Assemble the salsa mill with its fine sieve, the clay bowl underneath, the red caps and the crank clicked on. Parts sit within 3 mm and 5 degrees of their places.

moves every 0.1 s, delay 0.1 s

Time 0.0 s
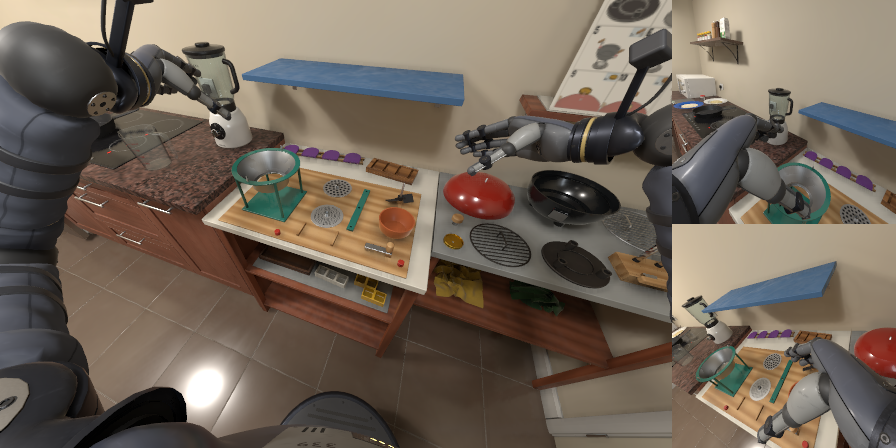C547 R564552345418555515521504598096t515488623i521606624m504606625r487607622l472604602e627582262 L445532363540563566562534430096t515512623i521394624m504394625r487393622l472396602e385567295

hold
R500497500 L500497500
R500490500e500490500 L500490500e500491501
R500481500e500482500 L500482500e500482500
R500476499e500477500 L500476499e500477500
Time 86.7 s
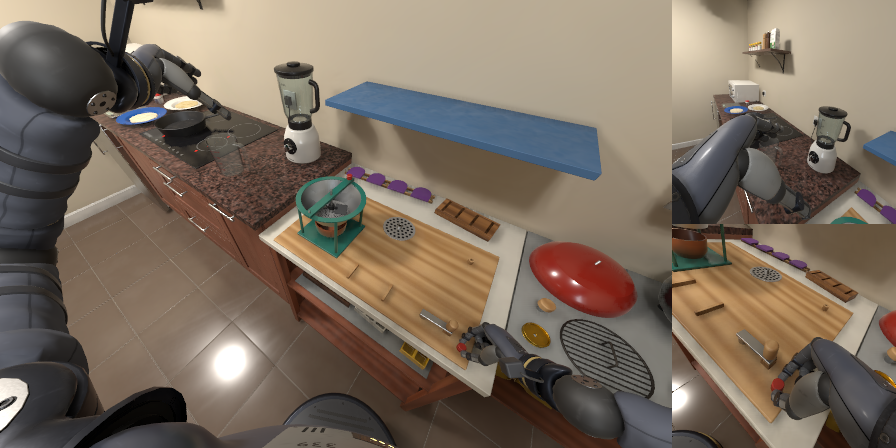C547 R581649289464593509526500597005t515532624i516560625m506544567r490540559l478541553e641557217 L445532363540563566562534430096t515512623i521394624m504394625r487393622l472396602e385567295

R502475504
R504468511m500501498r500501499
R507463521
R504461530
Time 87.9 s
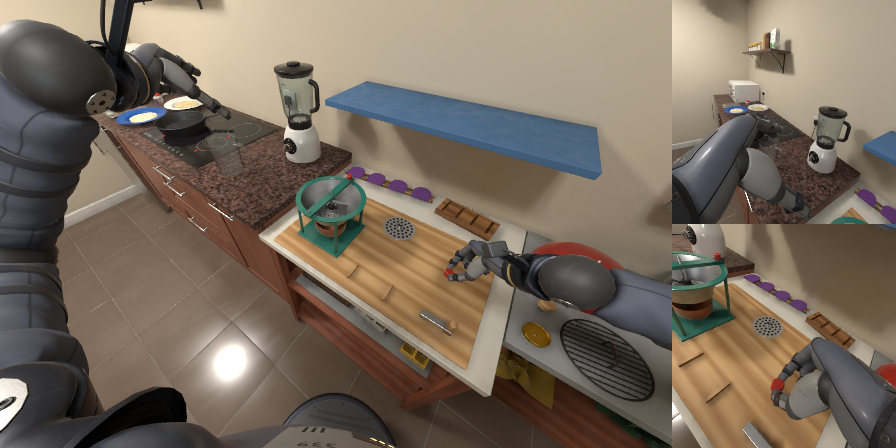C547 R569612321464593509526501597005t515532624i516560625m507545563r490543556l478541551e640556239 L445532363540563566562534430096t515512623i521394624m504394625r487393622l472396602e385566295

R460486533
R459488532
R458490531e472497552
R457492530e467495550
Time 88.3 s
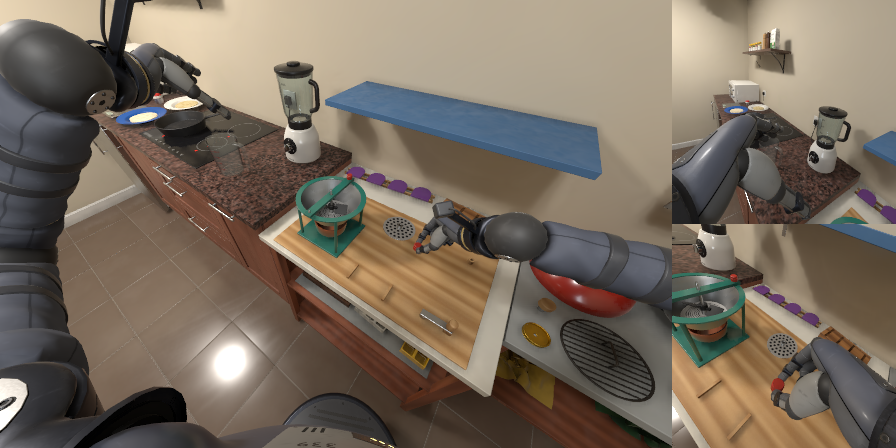C547 R552606335464593509526501597005t515532624i516560625m507545563r490543556l478541551e632557264 L445532363540563566562534430096t515512623i521394624m504394625r487393622l472396602e385566295

R456493529
R455494528
R455495527
R454496525e457497536
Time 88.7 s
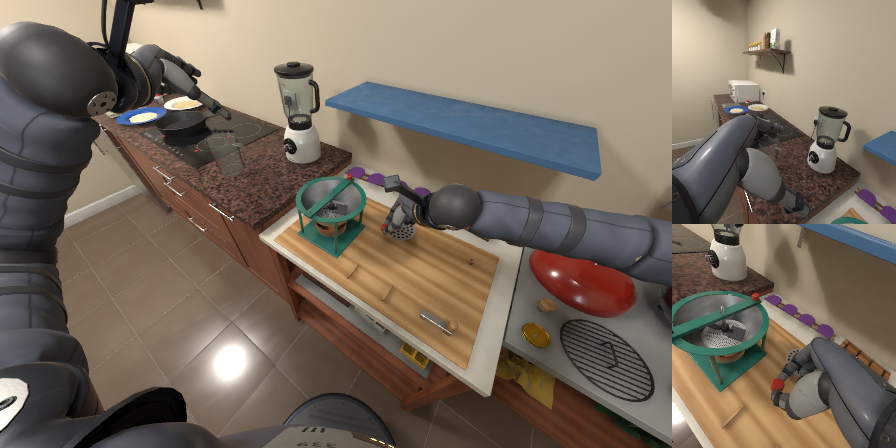C547 R533603348464593509526501597005t515532624i516560625m507545563r490543556l478541551e617556284 L445532363540563566562534430096t515512623i521394624m504394625r487393622l472396602e385567295

R453497524
R452497523
R451499520
R452500517e453501521
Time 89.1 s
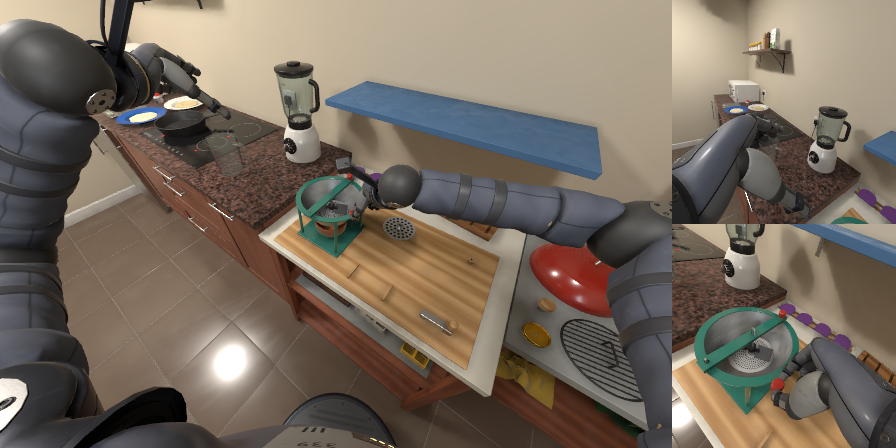C547 R513602359464593509526501597005t515532624i516560625m507545563r490543556l478541551e599555298 L445532363540563566562534430096t515512623i521394624m504394625r487393622l472396602e385566295

R455501514e455498517
R462501509
R472501504501501500500
R483500501
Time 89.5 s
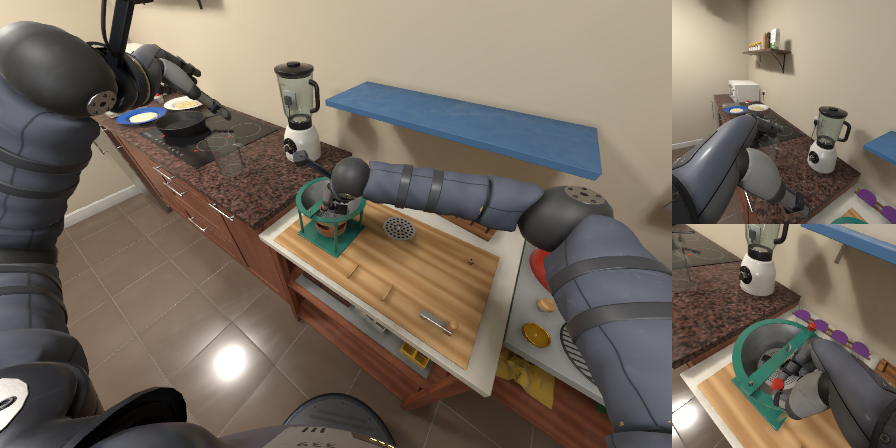C547 R494602365464593509526501597005t515532624i516560625m507545563r490543556l478541551e580556305 L445532363540563566562534430096t515512623i521394624m504394625r487393622l472396602e385567295

hold
R500500500
hold
hold
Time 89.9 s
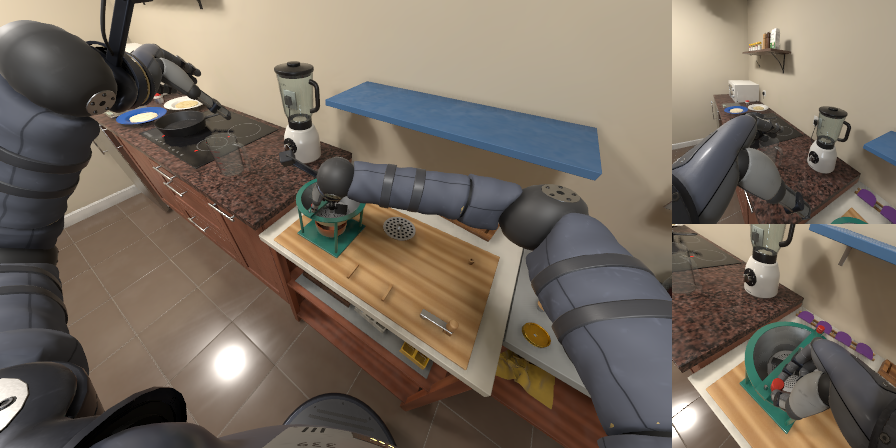C547 R489603365464593510527500596005t515532624i516560625m507545563r490543556l478541551e576556306 L445532363540563566562534430096t515512623i521394624m504394625r487393622l472396602e385567295

R494501501
R489502503500500499500
R489503503
R494504502501500499500
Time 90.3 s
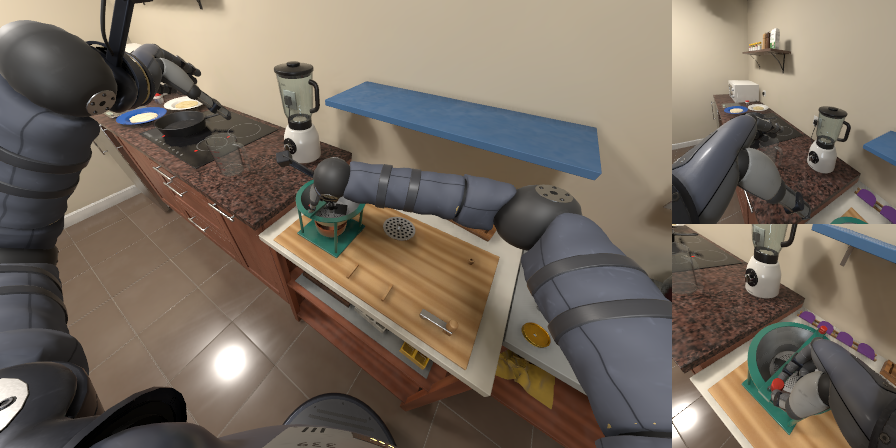C547 R487603366464593510527500596005t515532624i516560625m507545563r490543556l478541551e573556307 L445532363540563566562534430096t515512623i521394624m504394625r487393622l472396602e385567295

R497504501
R500504500
R501506500
R501508499
